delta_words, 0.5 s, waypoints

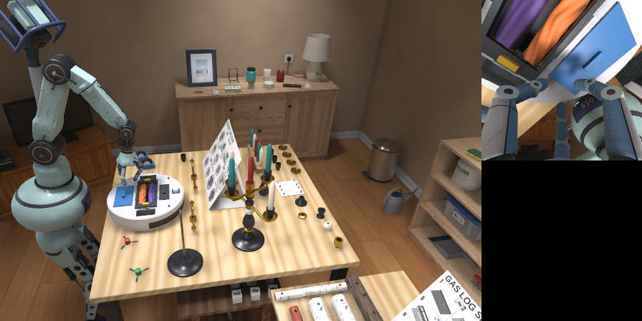R -513 961 1345, -14 99 -6, -90 -15 -40, 47, tips 0 -33 147, 27 16 147, -27 15 147. Base. Camera 1080, 1 53 85, 100 -2 0

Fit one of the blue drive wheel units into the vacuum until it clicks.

R right 8 down 3 away 110 tipaway 3 ccw 36 tipright 2 close 1t500501500i501500500m500500500 B500500500
